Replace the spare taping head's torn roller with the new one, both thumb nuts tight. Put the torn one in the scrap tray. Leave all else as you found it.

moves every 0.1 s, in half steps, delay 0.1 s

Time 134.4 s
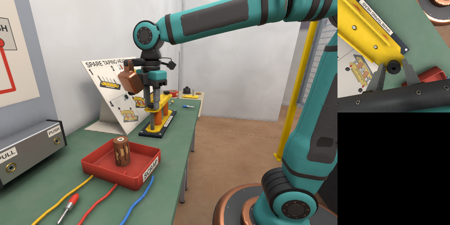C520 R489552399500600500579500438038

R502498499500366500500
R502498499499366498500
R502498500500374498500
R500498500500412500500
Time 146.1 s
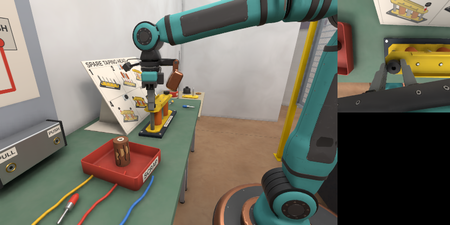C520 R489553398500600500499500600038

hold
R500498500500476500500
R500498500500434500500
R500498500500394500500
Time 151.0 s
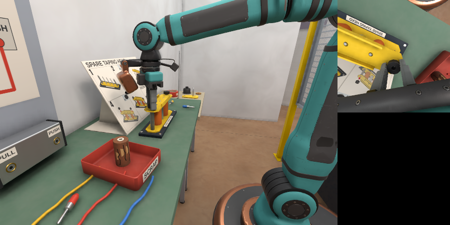C520 R489553398500600500523500403027

R502498498500638500500
R502498500500638500500
R502498499500638500500
R502498499500638500500
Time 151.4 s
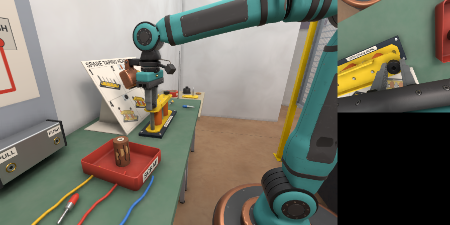C520 R489553398500600500452500412027

R502498499500636500500
R503498500500636500500
R503498499500638500500
R502498499500638500500
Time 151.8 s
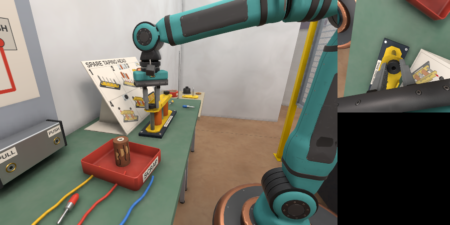C520 R489553398500600500401500485027

R502498498500638500500
R502498500500638500500
R502498499500638500500
R502498499500640500500
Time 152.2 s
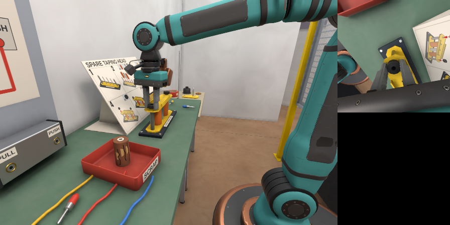C520 R489553398500600500422500562027

R501498499500616500500
R503498499500574500500
hold
hold
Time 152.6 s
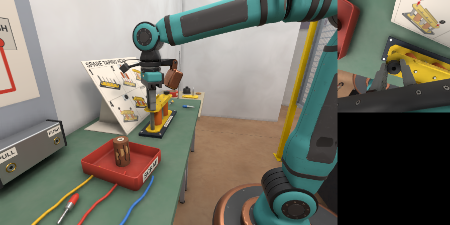C520 R489553398500600500469500595028

hold
hold
R502498499500502500540
R502498499500502500540
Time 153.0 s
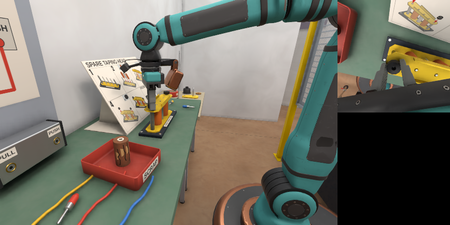C520 R489553398500600500472500596034

R502498499500502500536
hold
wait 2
R502486501
R502462501
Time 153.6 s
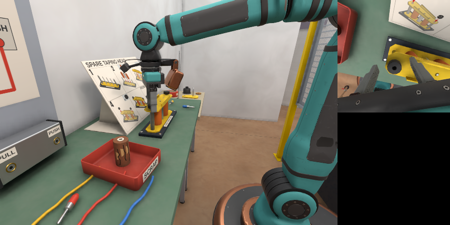C520 R489553398500600500473500596069

R511428499504500509500
R526398497506500524500
R546388492509500536500
R558388487509500542500
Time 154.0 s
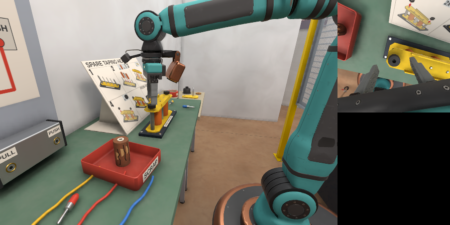C520 R491541398493600502473496596070

R556406486508500539500
R549428488507500529500
R533454494504500518500
hold
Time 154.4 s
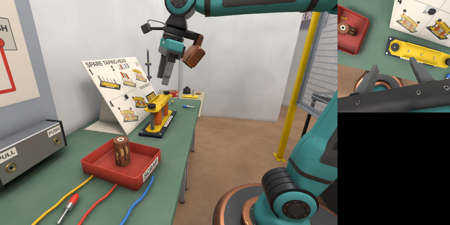C520 R500527396473596506475487596070

R506492500
hold
hold
hold
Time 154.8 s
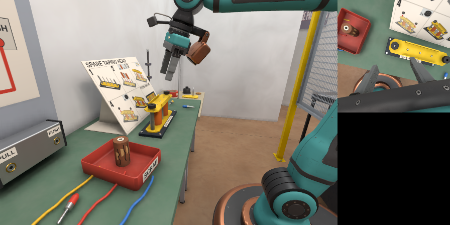C520 R501524396470595507475485596070

hold
hold
hold
hold
